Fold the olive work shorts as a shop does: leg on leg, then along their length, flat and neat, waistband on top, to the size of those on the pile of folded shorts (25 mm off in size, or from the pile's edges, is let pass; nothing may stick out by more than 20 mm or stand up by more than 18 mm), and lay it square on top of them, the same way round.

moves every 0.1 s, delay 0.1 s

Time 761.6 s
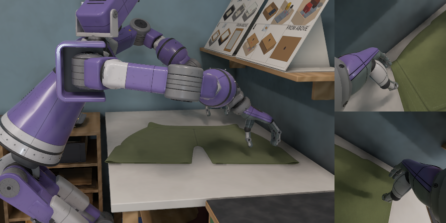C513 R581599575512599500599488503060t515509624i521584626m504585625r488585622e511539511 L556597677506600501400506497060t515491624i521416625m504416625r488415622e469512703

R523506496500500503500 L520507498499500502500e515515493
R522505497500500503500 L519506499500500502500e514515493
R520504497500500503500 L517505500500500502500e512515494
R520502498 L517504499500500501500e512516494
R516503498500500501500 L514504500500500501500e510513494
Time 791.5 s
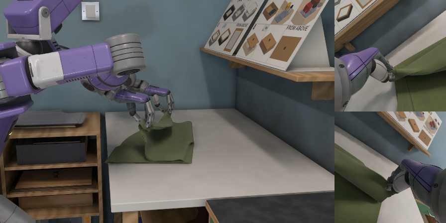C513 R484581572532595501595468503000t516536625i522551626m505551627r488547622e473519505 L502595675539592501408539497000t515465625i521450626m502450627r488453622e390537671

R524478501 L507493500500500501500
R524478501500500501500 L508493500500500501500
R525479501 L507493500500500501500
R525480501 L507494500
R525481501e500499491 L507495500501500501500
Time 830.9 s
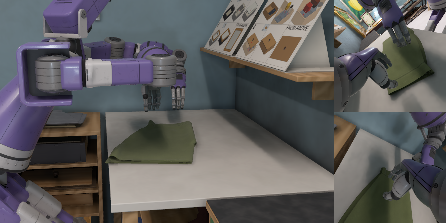C513 R481586651499600495524505597049t515515624i521579625m504579625r488579622e495536557 L509589676499600491498509600049t515485624i521421625m504422625r488421622e442531696

R503510526499499500500 L507512502
R502511525 L506512502
R502511523499500500500 L506511501499499500500
R502511523 L505511501
R502510523500499500500 L504510501
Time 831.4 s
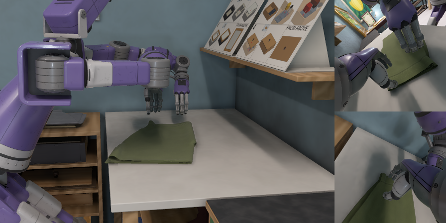C513 R483591664498600493523508597049t515515624i521579625m504579625r488579622e490539570 L513595677500599489497511599049t515485624i521421625m504422625r488421622e447535693

R502509521 L503510501
R502508519500499500500 L502509501
R502507517 L501507501500500500500
R501507515500500500500 L500507500
R501504509
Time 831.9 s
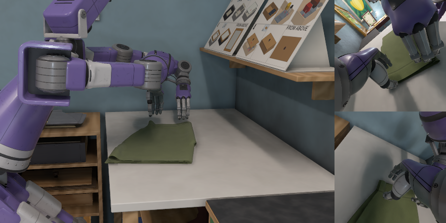C513 R484596675498600492521509597049t515515624i521579625m504579625r488579622e483543581 L514600678500599488497512599049t515485624i521421625m504422625r488421622e449538691

hold
hold
R500500499
hold
L500501501
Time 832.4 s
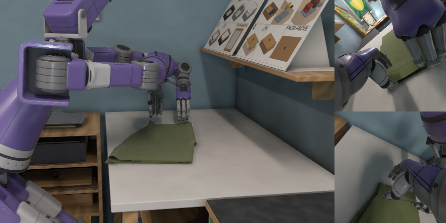C513 R484597678498600492522509597049t515515624i521579625m504579625r488579622e481543583 L514601678500599488497512599049t515485624i521421625m504422625r488421622e449539691

R500503500 L500502501
R500505500 L500503500
R500507500 L501505499
R501509500 L500506500
R501510500 L500507500
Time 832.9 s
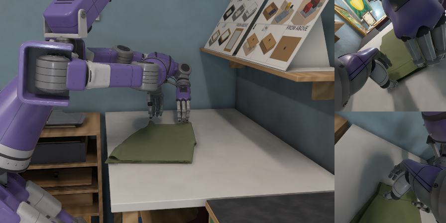C513 R484599678498600492522509597049t515515624i521579625m504579625r488579622e481544583 L514602678500599488497512599049t515485624i521421625m504422625r488421622e450540690

R500510500 L500507500
R500510500 L500507500
R500510500 L500506500
R500510500 L500506500
R500509500 L500506500
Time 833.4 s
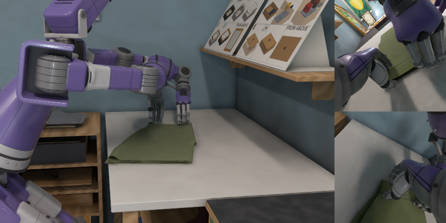C513 R485605678498600492522509597049t515515624i521579625m504579625r488579622e480547583 L514606678500599488497512599049t515485624i521421625m504422625r488421622e450542689

R500508500 L500505500
R500506500 L500504500
R500504500
L500501500
hold
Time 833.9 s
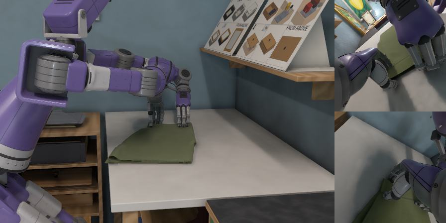C513 R485609678498600492522509597049t515515624i521579625m504579625r488579622e480549584 L514608678500599488497512599049t515485624i521421625m504422625r488421622e451543689

hold
R500500499t500505500i500495500m500495500r500494500 L500501499499500500500t500495500i500505500m500505500r500505500
R500501498499500500500 L500502498
R500501497t500505500i500495500m500495500r500494499 L500502497t500495500i500505500r500505500
R499501497499500500500t500504500i500495500m500495500r500494499 L500502497499500500500t500495500i500505500m500505500r500505500
R500501497499500500500t500504500m500495500r500495500 L500502497i500505500m500505500r500505500
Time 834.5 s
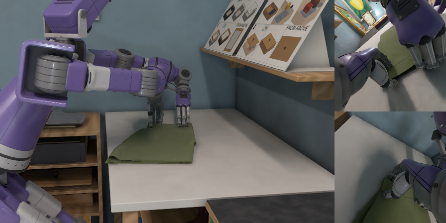C513 R484609677498600491522509597039t515519624i521574625m504574625r488573622e480549583 L514608677500599488497512599041t515482624i521426625m504426625r488426622e451543689

R500501497498500500500t500504500i500496500m500495500r500496500 L500502497499500500500t500496500i500505500m500505500r500505500
R500501497t500504500i500495500m500495500r500495500 L500502497498500500500t500495500i500506500m500505500r500505500
R499501497498500501500t500504500m500495500r500495500 L500502497i500506500m500505500r500506500
R500501497498500501500t500504500i500495500m500495500r500495500 L500502496t500495500i500506500m500505500r500506500
R500501498498500500500t500505500i500495500m500495500r500495500 L500502497498500500500t500495500i500506500m500505500r500506500
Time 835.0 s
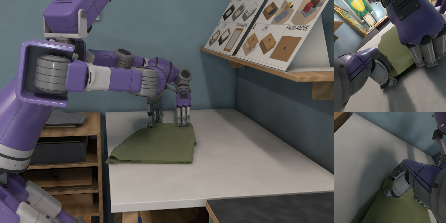C513 R484609675497599488521512597028t515524624i521567625m504567625r488566622e480549583 L514608675500599486497514599029t515478625i521434626m504434625r488434622e451543689

R499501497498500500500t500505500i500495500m500495500r500495500 L500502497t500494500i500506500m500505500r500506500
R499501497497500501500t500505500i500495500m500494500r500494500 L500502497498500500500t500494500i500507500m500505500r500506500
R500501497t501505500i500495500m500494500r500494500 L500502497498500500500t500494500i500507500m500505500r500506500
R499501498498500500500t501506500i500495500m500494499r500494499 L500501497498500500500t499493500i500508500m500505500r500506499
R499501497497500500500t501506500i500494500m500493499r500494499 L500501497498500500500t499493500i500509499m500506500r500506499
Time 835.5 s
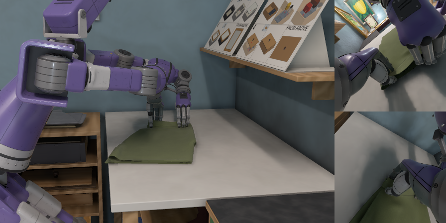C513 R484609674496599484521516596017t514529625i521561626m503560626r488559622e480548583 L514608674500599483497517598016t516473625i521442627m504440626r488443622e451544689

R499501497497500501500t501508499i500493499m501493499r500494499 L501502498t499492499i500510498m500506499r500506500
Rt501503499i500492499m501493499r500494500 L501502499499500500500t499492499m500506499
Rt502503499i500492499m501493499r500494500 Lt499496499i499506498m500506499r500505500
R499501500i500497499m500493499r500493499 Li499504499m500505500r500505499
Rm500493499r500493499 Lm500505500
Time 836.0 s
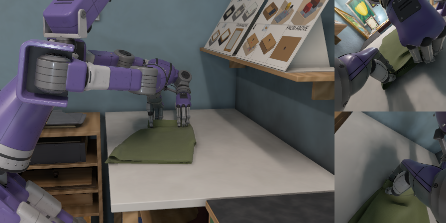C513 R484609673496598482521519596012t513528625i522556627m504554626r487553623e480548584 L514608673500598481497519598004t517468625i522449626m504448625r488450622e451544689

Rt502506499i499497499m500497499 Lt499495499m500501500
Rt502511497i499493498m500498498 Lt499488497i499507498m500502498r500501500
Rt503518495i499490497m500496497 Lt500481494i499510496m500504497
Rt503521494i499489496m500495497 Lt500478493i499513495m501505497
hold
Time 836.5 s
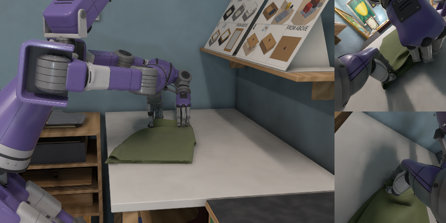C513 R484609672496598481521519596004t513532624i521552625m504551626r486550623e480548584 L514608673500598481497519598002t517466625i522449626m504449625r487453622e451544689

Ri499490496m501494497
Rt504519494i500489496 L500503500m500505498
R499499500 L500501499
R499495498m501493497 L500497498501500500500i495512495
R499492497501500500500 L500494497t499479493m500505498
R499489495502500500500t503520494r502495497 L500491495501500500500i496513495
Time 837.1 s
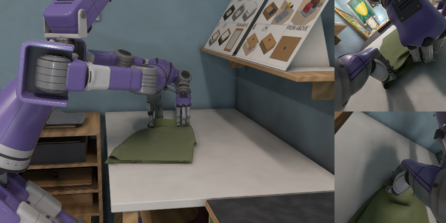C513 R484608672496598481521519596003t513533625i522551625m504552626r486550623e480547583 L514607672500598481497519598000t518465625i523450626m504451625r488453622e450543689

R499488494i498490496 L501489494502500500500
R499486493501500500500 L502486493
R500486492501500500500i498489496m500492496r500498499 L501486492501500500500
R500485491502500500500t503521493r500498499 L501485491501500499500
R500484489502500500500 L501484489501500499500
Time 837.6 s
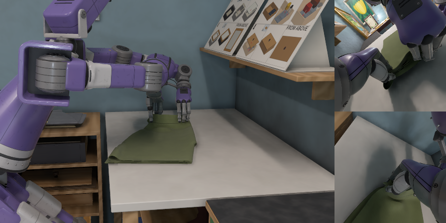C513 R484601669497599484521516596003t513533625i521551626m504552626r488548621e485544578 L514601669500599484497516599000t516465625i520449626m504451625r488453622e449539691

R500484488i499488495m501492496 L501483488501500500500
R500484487501500500500t504521493 L501483487501500500500
R500483486502501500500 L501483486501500500500
R500482484502501500500 L501483485501500500500
R500482483502500500500 L501483484501500500500
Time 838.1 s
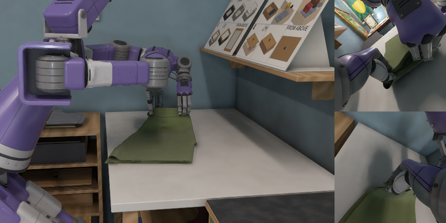C513 R484592662497599488521513597003t513533625i520550626m503552626r487547621e490539570 L515592662500599486497514599000t516465625i520449626m504451625r488453622e447533693

R500483483 L500483483501500500500
R500483482501500500500 L500483482501500500500
R500484482501500499500 L501484482501500500500
R500485481501500500500 L501484482501500500500
R500485481501500500500 L501485482501500500500
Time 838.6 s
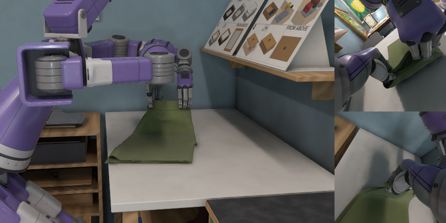C513 R484583652498600491521509597003t513533625i520550626m503552626r487547621e494534559 L515583653500599489497511599000t516465625i520449626m504451625r488453622e447528692

R500485482502500500500 L501486482501500500500
R500487482 L500486482
R500488483501500500500 L500487483
R500489485 L501488485501500500500
R500490487 L501490487
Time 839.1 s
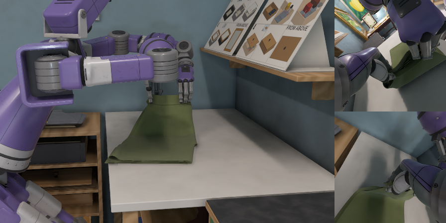C513 R484575643499600494521506598003t513533625i520550626m503552626r487547621e497531548 L515575643500600491497509600000t516465625i520449626m504451625r488453622e448523690

R500494491500500500500 L500494491
R499497496
hold
L501500500
hold
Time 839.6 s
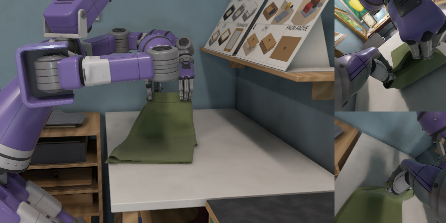C513 R484572639499600495521505598003t513533625i520550626m503552626r487547621e497529544 L515572639500600492497508600000t516465625i520449626m504451625r488453622e449521689

R500500500
hold
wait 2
B499498500
B499493500
B498487500
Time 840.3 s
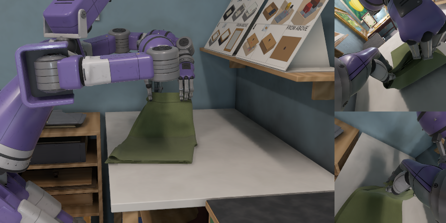C513 R484572638499600494521506598003t513533625i520550626m503552626r487547621e497529544 L515573639500600491497509600000t516465625i520449626m504451625r488453622e449521689

B497482500
B495477500
B495474500
B494470500
B494467500
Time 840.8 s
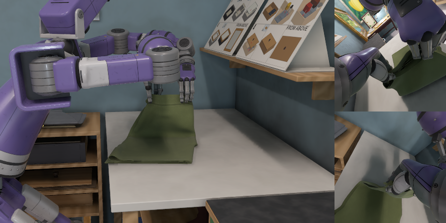C513 R484572626499600495521505598003t513533625i520550626m503552626r487547621e497529533 L515572627500600491497509600000t516465625i520449626m504451625r488453622e449521678

B493465499
B493465499
B494465500
B494465500
B494467500
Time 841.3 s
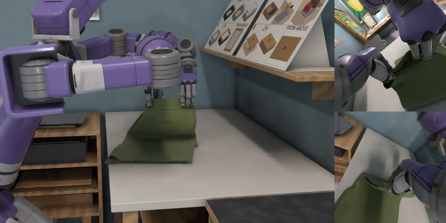C513 R485572606499600495521505598003t513533625i520550626m503552626r487547621e497529514 L516572607500600491497509600000t516465625i520449626m504451625r488453622e449521659

B494470500
B495474500
B495477500
B496481500
B498486500
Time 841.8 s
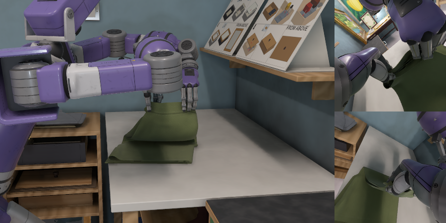C513 R485572591499600495521505598003t513533625i520550626m503552626r487547621e498529498 L516572592500600492497508600000t516465625i520449626m504451625r488453622e449521643

B499492500
hold
hold
hold
hold
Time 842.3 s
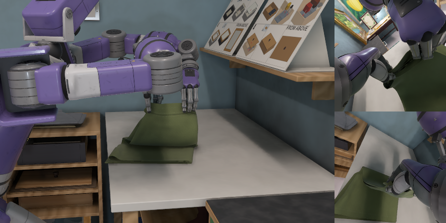C513 R485572588499600495521505598003t513533625i520550626m503552626r487547621e498529494 L516572589500600491497509600000t516465625i520449626m504451625r488453622e450521639

hold
R500500500 L500500500
hold
hold
hold
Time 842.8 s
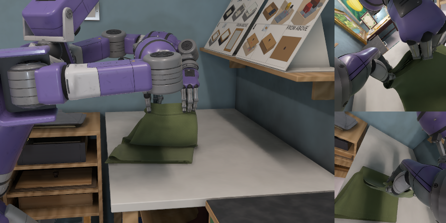C513 R485572588499600495521505598003t513533625i520550626m503552626r487547621e498529494 L516573589500600491497509600000t516465625i520449626m504451625r488453622e450521639

hold
hold
hold
R500503496501500500500 L500503496
R500506491 L500506492
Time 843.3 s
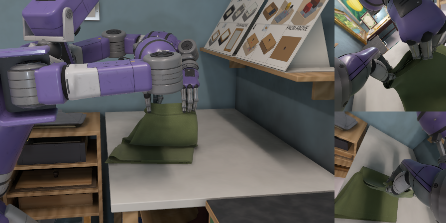C513 R485572588499600495521505598003t513533625i520550626m503552626r487547621e498530494 L516573589500600491497509600000t516465625i520449626m504451625r488453622e450521639

R500508488501500500500 L501508489499500500500
R500508487502500500500 L500508488
R500509486502500499500 L500509487499500500500
R500511485502500499500 L500510486499500500500
R500512485502500500500 L500511485498500499500
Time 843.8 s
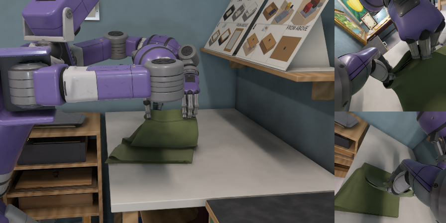C513 R485577581500600498521502598003t513533625i520550626m503552626r487547621e498533486 L516577582500599490497510599000t516465625i520449626m504451625r488453622e451522638

R500511485502501500500 L501512485
R500512484503501500500 L501512485499500500500
R500513483503500499500 L500513484498500500500
R500513483502500499500 L500513484
R500513484502500500500 L500512485499500500500
